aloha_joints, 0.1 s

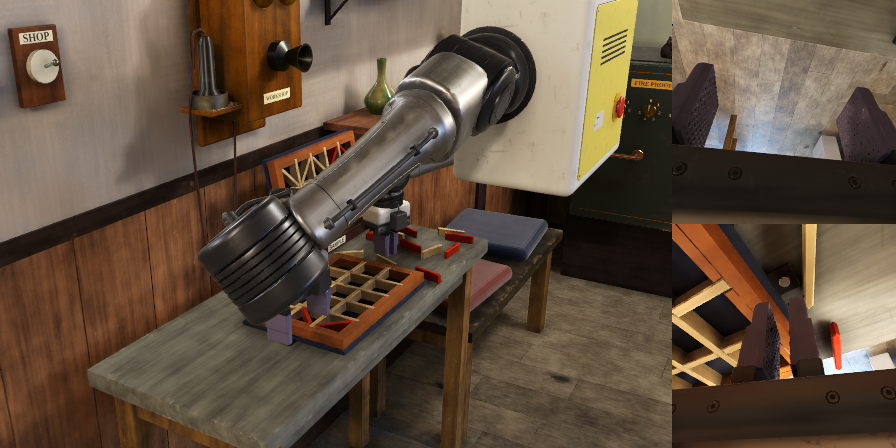R joints 38 45 -74 114 49 -84 84, 374 -194 57, 0 0 -100, -31 -95 0, 12. L joints 20 72 -58 140 51 -82 66, 260 300 139, -1 -1 -100, 1 -100 1, 94. Torso joints 346. Camera -315 1119 668, 49 -80 -35, -85 -53 -1
[0.352, 1.251, -1.006, 2.447, 0.897, -1.426, 1.143, 1.00, 0.661, 0.790, -1.288, 1.997, 0.849, -1.461, 1.472, 0.12, 0.346]

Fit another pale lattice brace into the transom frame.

[0.352, 1.254, -1.005, 2.447, 0.898, -1.425, 1.142, 1.00, 0.638, 0.823, -1.263, 1.976, 0.853, -1.432, 1.509, 0.12, 0.346]
